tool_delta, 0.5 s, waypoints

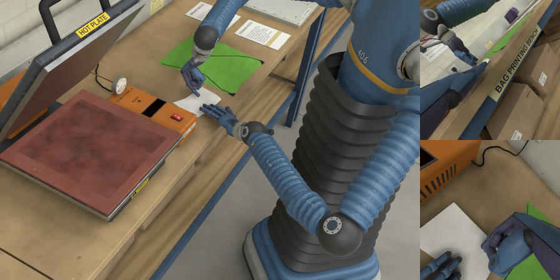R 92 1278 1633, 35 90 -27, -71 44 55, 0, tips 22 47 91, 16 42 142, 6 34 80, -9 32 71. L 191 1355 1489, -20 93 31, 52 37 -77, 31, tips 62 -120 84, 27 -161 111, 4 -173 117, -18 -163 112. Camera 2157, 7 68 73, 99 -11 0

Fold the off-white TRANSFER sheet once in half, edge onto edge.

R500502507t500500500i500501501m500500500r500500500 L500500502499500500498t500500500i500500500m500504504r500501501
